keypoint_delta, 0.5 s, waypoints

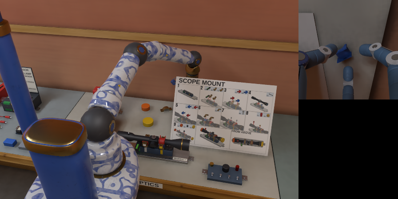R 185 861 1192, -1 100 0, 68 1 73, 40, tips 0 -28 147, 24 14 147, -24 14 147. Base. Camera 915, -2 57 82, 100 3 0

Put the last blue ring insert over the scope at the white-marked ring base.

R507535504501500504502499502i500500500m500500500 B500500500
